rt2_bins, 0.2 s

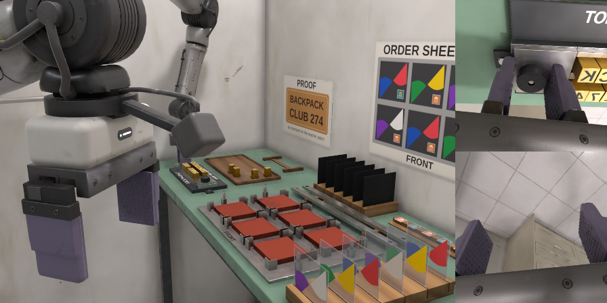R 410 -485 1169, 0 0 -100, 0 -100 0, 94. L -25 545 920, 0 0 -100, 58 -81 0, 34. Base. Camera 626 -766 1326, -34 91 -25, 94 35 -2

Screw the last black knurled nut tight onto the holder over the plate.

0 128 128 128 128 128 128 0 128 128 128 128 128 214 163 128 128 128
